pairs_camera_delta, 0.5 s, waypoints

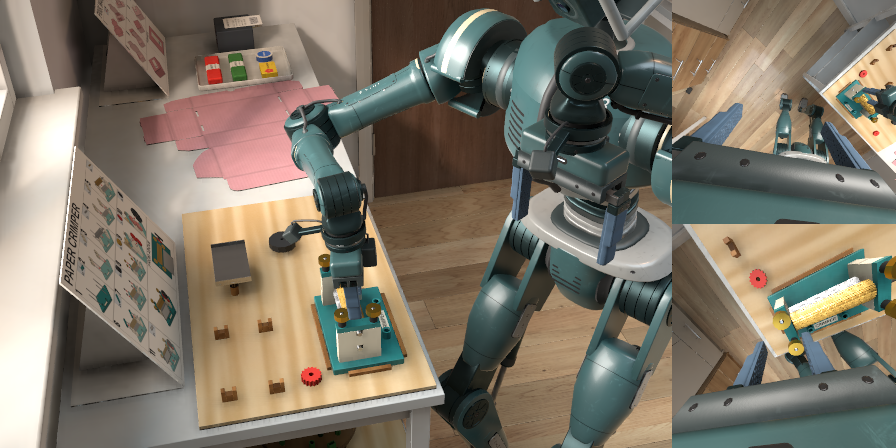R 31 124 1378, 13 81 58, 2 -58 81, 49. L 262 7 978, 4 81 58, -66 -42 63, 110. Base. Camera 1065, -4 -81 -58

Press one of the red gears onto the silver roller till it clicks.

R: position x=-67 y=+39 z=-4 rotation rx=+0.9 ry=-6.7 rz=-20.0 | L: position x=+0 y=+0 z=+0 | base forward=+0 left=+0 turn_left=+0.0
